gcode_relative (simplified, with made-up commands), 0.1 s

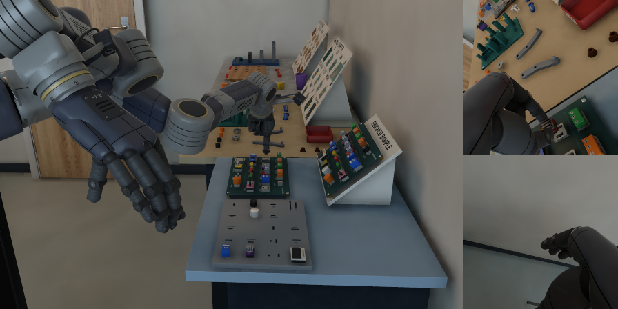R 370 -291 1099, 0 0 -100, 94 -34 0, 96, tips 15 -12 123, 21 106 124, 4 106 125, -13 107 122, -28 104 102. L 493 517 861, 0 4 -100, 4 -100 -4, 1, tips 15 -36 124, 16 -59 125, 6 -45 62, -10 -43 56, -22 -42 51. Base. Camera 546 -759 1355, -11 92 -38, 99 11 -3

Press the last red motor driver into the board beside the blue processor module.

T2 G91 G1 X0.1 Y0.6 Z-0.3 A0.0 B0.0 C0.0 S0.1
